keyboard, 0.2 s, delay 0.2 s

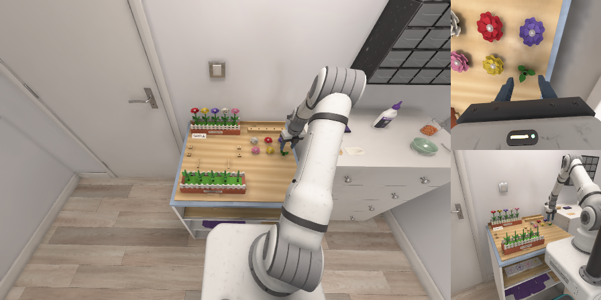R 346 716 600, 0 100 -1, 99 0 17, 52. Base. Head 2 51. Camera 793, 0 78 63, 100 0 0

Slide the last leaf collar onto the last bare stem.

-
